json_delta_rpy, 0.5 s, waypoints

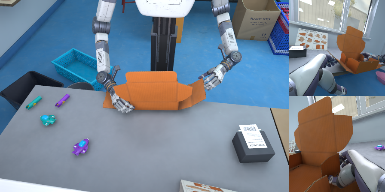R 410 -113 784, 17 84 -51, 92 5 39, 48, tips 21 17 124, 21 82 125, 4 78 125, -12 75 121, -27 77 109. L 234 231 829, 21 -80 -57, -93 2 -37, 84, tips 15 3 124, 21 -96 125, 4 -96 125, -12 -97 121, -28 -97 106. Base. Camera 1093 57 1608, -67 -11 -74, -14 99 -1

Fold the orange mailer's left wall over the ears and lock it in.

{"right": {"position": {"x": 0.2, "y": 0.5, "z": -2.4}, "rotation": {"roll": -0.3, "pitch": -0.3, "yaw": 0.1}, "grip": 0.51, "thumb": {"thumb_x": -5.9, "thumb_y": -1.8, "thumb_z": 0.1}, "index": {"index_x": 0.5, "index_y": -2.1, "index_z": 0.0}, "middle": {"middle_x": 0.0, "middle_y": 0.7, "middle_z": 0.0}, "ring": {"ring_x": 0.0, "ring_y": -0.2, "ring_z": 0.0}, "little": {"little_x": -0.1, "little_y": 0.7, "little_z": 0.0}}, "left": {"position": {"x": 32.1, "y": -15.2, "z": 19.3}, "rotation": {"roll": 9.5, "pitch": -19.5, "yaw": -22.2}, "grip": 0.88, "thumb": {"thumb_x": -0.3, "thumb_y": -0.1, "thumb_z": 0.1}, "index": {"index_x": 0.9, "index_y": -1.5, "index_z": 0.0}, "middle": {"middle_x": 0.0, "middle_y": 0.1, "middle_z": 0.0}, "ring": {"ring_x": 0.0, "ring_y": 0.2, "ring_z": 0.0}, "little": {"little_x": 0.2, "little_y": -0.1, "little_z": -0.1}}}
